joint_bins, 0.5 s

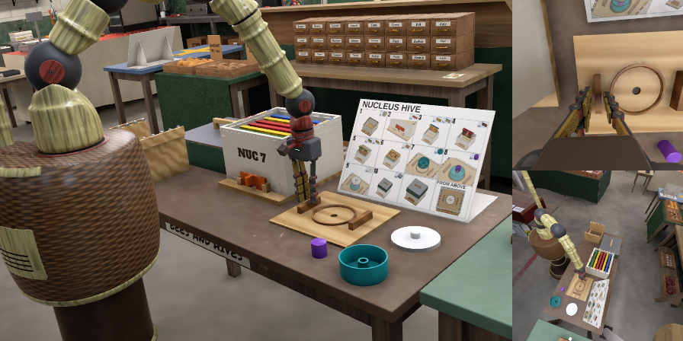R joints 41 43 38 72 1 27 -28, 489 -403 49, 0 1 -100, -25 -97 -1, 24. Torso joints 310. Base. Camera -771 -1105 676, 77 54 -35, 53 -84 -12

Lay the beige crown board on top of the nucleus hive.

128 135 129 124 125 124 131 0 128 128 128 128
